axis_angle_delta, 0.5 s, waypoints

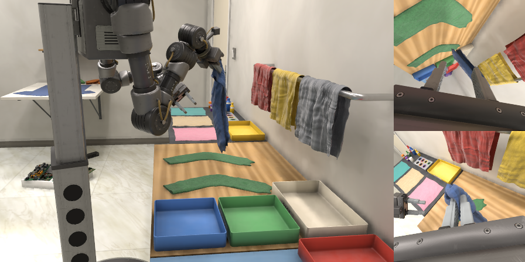R 445 -56 414, 69 43 -59, 49 -87 -6, 6. L 426 186 221, 30 -81 -50, 73 -14 67, 50. Base. Camera -136 -1211 537, 38 88 -28, 92 -39 1

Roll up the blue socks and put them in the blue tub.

right position: 0.6 0.3 1.3; rotation: 0.75 0.32 -0.58 17.7; gripper: 0.3
left position: 0.0 0.0 0.0
base: 0.0 0.0 0.0
